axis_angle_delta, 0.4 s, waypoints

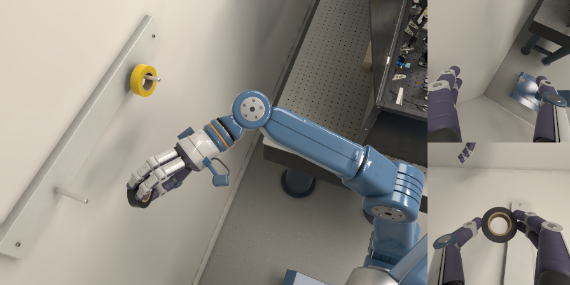R 605 -37 711, 52 83 -18, 0 21 98, 54, tips 0 -37 146, 12 32 146, -12 37 147. L 548 244 478, 28 -54 -80, -89 -45 -1, 126, tips 0 75 145, 12 -74 147, -12 -74 147. Camera 351 102 1304, 27 -40 -88, -91 -39 -10

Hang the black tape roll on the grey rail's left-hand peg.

right position: 2.0 5.9 5.7; rotation: 0.74 -0.17 -0.66 15.5; gripper: 3.9; thumb: 0.0 0.3 0.0; index: 0.0 0.0 0.0; middle: 0.0 -0.5 -0.1
left position: 0.0 0.0 0.0; rotation: -0.60 0.80 -0.05 0.1
